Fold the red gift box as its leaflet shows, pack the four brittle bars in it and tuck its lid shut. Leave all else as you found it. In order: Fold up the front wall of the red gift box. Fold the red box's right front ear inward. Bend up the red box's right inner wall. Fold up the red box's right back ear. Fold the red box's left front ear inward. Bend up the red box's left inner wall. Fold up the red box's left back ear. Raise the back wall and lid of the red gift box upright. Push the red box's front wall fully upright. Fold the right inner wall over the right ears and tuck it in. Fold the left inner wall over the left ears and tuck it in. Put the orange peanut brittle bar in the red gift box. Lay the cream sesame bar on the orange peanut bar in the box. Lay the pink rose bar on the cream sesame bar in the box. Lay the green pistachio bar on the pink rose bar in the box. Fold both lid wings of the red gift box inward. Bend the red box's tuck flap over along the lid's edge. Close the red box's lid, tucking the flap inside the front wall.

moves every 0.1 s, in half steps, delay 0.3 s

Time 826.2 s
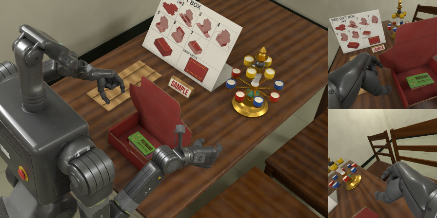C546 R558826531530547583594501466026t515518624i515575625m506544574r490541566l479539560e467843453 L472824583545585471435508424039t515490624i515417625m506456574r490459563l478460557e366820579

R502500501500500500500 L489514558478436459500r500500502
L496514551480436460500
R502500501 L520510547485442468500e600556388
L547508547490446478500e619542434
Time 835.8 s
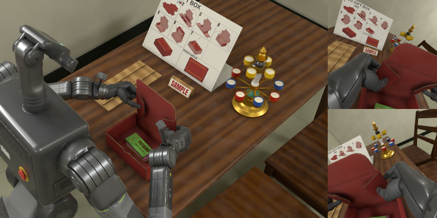C546 R525826544469551581593500536004t514530623i517555625m507545563r490542556l478542551e512825421 L496826575578551463457500410005t514469623i517445625m507455563r490457556l478458551e372825576

R551500460491484495500t501486501i498523499m500499505l500499503 L452488543503506503500t501511500i498486500m500502508r500501505l500501503
R575504453492482493500t500494501i499509501m500500506r500499503l501498505 L432478558499492496500t500505500i499496500m500502507l500502505e420428518
R572504467490476484500t500501500i500499501m499500505r500500502l501499504 L443462544515492501500t500498501i500501501m500501505r500500502l500501504e442440515
R547504490490466473500t500505500r500500502l501499503 L477446520534500513500t500495501i500503501r500500502e494458525
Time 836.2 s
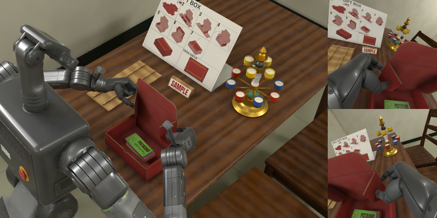C546 R528826539460558571587500549021t515520624i516569624m507543567r490541559l478541553e523813415 L491826578568559455445500417021t515479624i516431625m507455566r490459558l478459553e368813587

R527506515490460465500t500504500i500497500m500500502r500500502l500500502 L506430500548506520500t500494500r500500502e541478537
R523510525489456463500r500500502 L515420494551508523500i500501500r500500502l501500501e562482542
R520514528489456463500r500500502 L515416492553510524500r500500502
R518510527489456463500 L514414490553510524500r500500502
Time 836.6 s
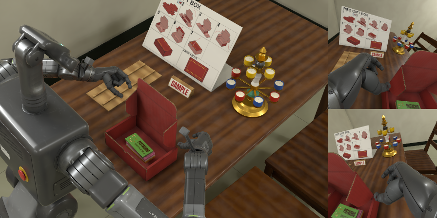C546 R540827533456569558575493566029t515516624i515577625m506543573r490541564l479539558e534796412 L481818587566567465446510416023t515481625i515428626m507457573r490459563l478461558e360801593

R514514528489456463500 L515422486553510524500
R511516531489456463500 L519430481553508524500
R504520531492454466500 L541434459539506517500
R499522529498452474500 L568436430518502508500
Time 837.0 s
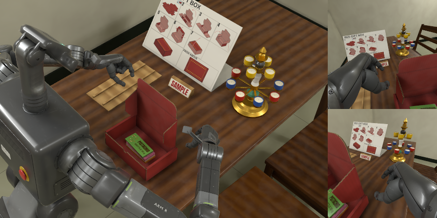C546 R544830537460581542553483583027t515517624i515576625m506543574r490541565l478539559e538795419 L484805587554583486439527425020t515478624i515428625m507457574r490460565l479461559e372799599

R491524527505448485500 L585448408e683490487
R485526525512446496500 L587466402
R475528525516446501500 L581488407500500500500
R468532527518446502500 L572502416
